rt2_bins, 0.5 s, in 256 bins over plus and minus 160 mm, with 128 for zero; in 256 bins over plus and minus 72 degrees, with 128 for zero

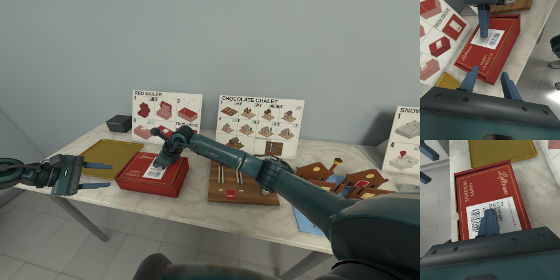R 569 48 892, 34 56 -76, 87 -49 3, 0. L 531 208 926, 26 -73 -63, -84 14 -52, 50. Base. Camera 112 -29 1315, 76 -26 -59, -33 -95 0

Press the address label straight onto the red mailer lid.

0 105 141 127 128 128 128 254 140 166 135 138 169 142 139 128 128 128
